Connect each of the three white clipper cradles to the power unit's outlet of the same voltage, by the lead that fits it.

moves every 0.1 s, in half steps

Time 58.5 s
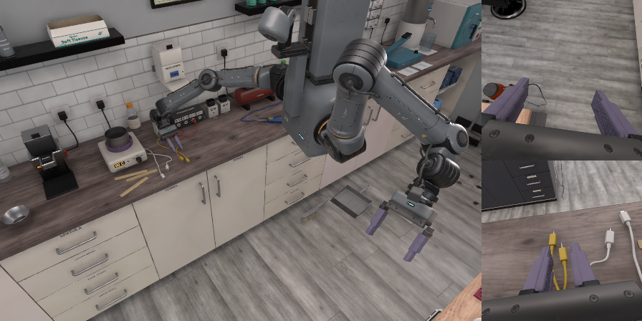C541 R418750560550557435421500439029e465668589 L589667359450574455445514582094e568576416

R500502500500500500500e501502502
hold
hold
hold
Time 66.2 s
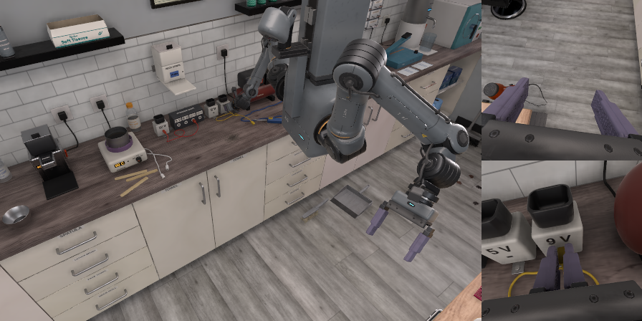C541 R477752666455558568584500555012e543642647 L589667359450574455445514582094e568576416

R502500499500500500500
R503500497
hold
hold
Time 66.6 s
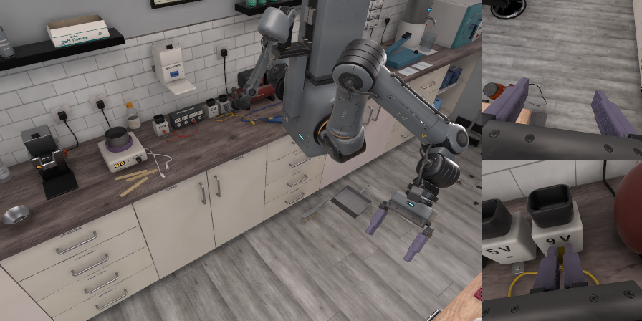C541 R477752666455557568584500555012e542642647 L589667359450574455445514582094e568576416

R500500500
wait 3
R502500499500500500517
hold
hold
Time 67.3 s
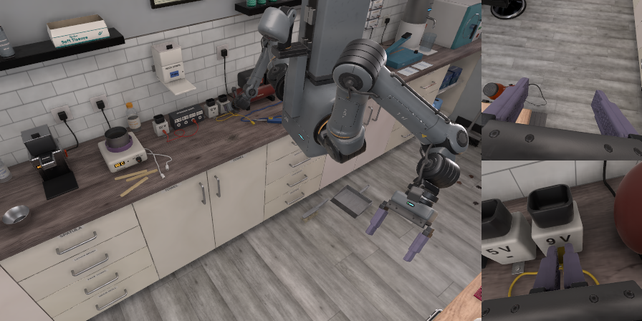C541 R477752666455558568584500555012e542642647 L589667359450574455445514582094e568576416

hold
hold
hold
R501498497
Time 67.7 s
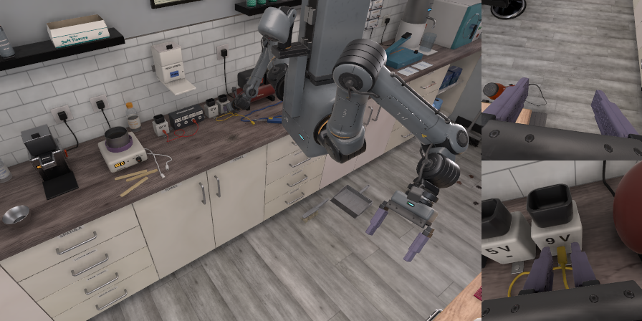C541 R477752666455558568584500555029e542642647 L589667359450574455445514582094e568576416

R504492492
R509486484500498500500
R515478471499492498500
R516476462494480496500
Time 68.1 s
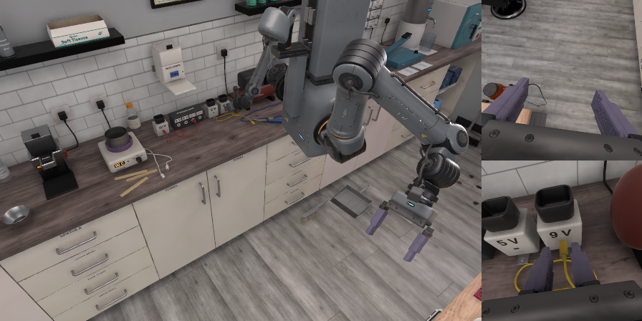C541 R480749661453559566581500559029e544639647 L589667359450574455445514582094e568576416

R514484463488460490500e523452487
R512490468486442486500e529442485
R511494471485432482500e527440482
R512498470486428480500
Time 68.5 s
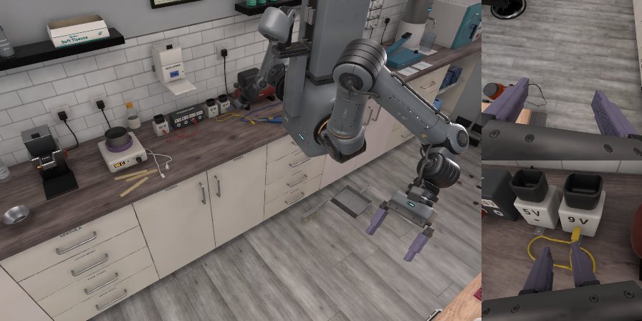C541 R482747654438571534548500588029e549627643 L589667359450574455445514583094e568576416

R515500471490426478500
R516500473494426479500
R518502474497426480500
R520502473499426481500
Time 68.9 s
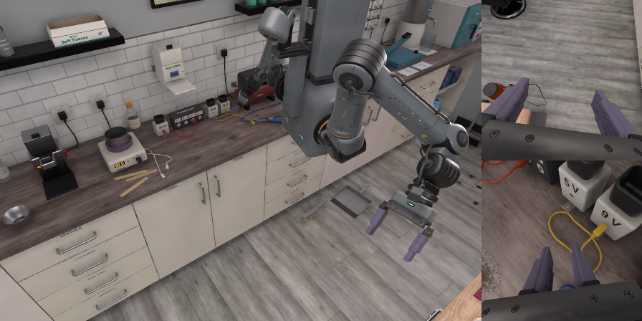C541 R486747648442581497494500600029e547618640 L589667359450574455445514583094e568576416

R521502475503426484500
R523502477503426486500
R525502476504424488500
R528502477505424492500e464494494
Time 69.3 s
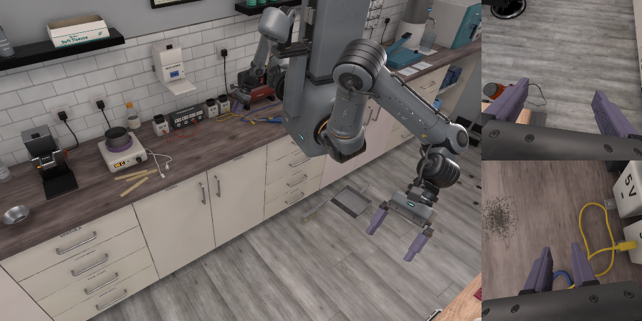C541 R491747642460587471440500580029e538615638 L589667359450574455445514582094e568576416

R530502478504426494500
R533502479503426497500
R536502481502424499500
R541502483500424500500
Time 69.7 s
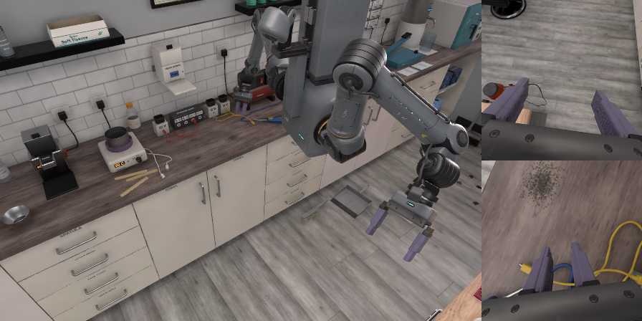C541 R498747638484588456406500535029e529615637 L589667359450574455445514582094e568576416

R543502489498424501500
R547502494498426501500
R549504499497428499500
R546504503496438499500
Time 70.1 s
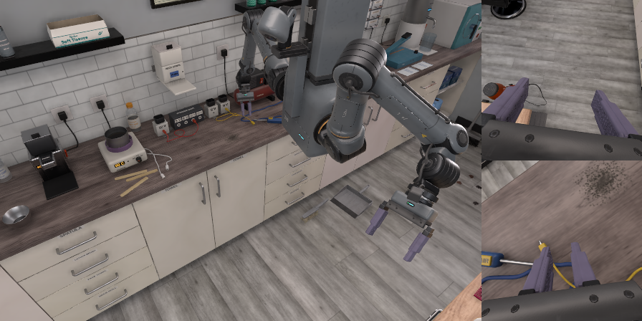C541 R509748637510587453402500480029e517615633 L589667359450574455445514582094e568576416

R536506506496456499500e449512482
R529508509497468499500e430518472
R524510508499476498500e427524469
R517512505500486500500e451524482
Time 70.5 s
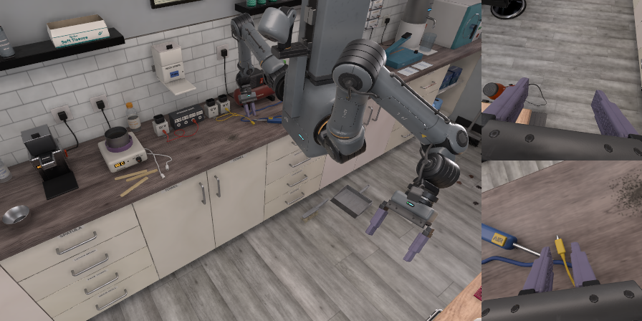C541 R515750638521587455409500458029e503619628 L589667359450574455445514582094e568576416

R511512502500494500500e476518494
R505506502500498500500e491510499
R503502501
hold
hold
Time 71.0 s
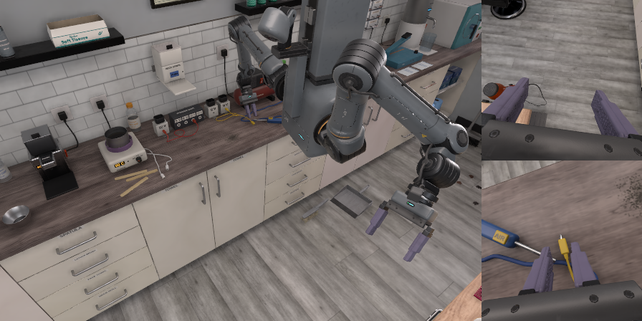C541 R516751638522587455410500457029e500622628 L589667359450574455445514582094e568576416

R501506496500498500491
R500514494500494500500e481516494
R500520494500490500500e462526484
R502522493500486500500e456534480
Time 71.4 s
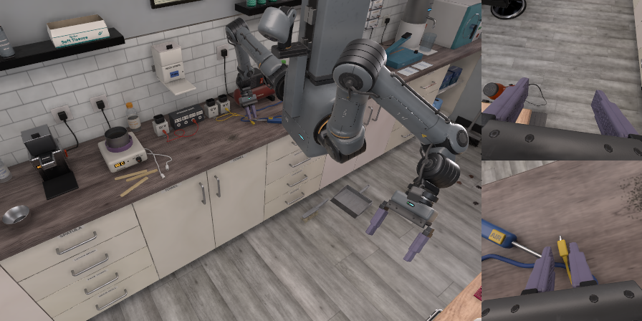C541 R516754637524586456412500453020e496625626 L589667359450574455445514582094e568576416

R504524492500490500500e467530486
R504524494500494500500e484524497
R503520497e494518502
R501514497
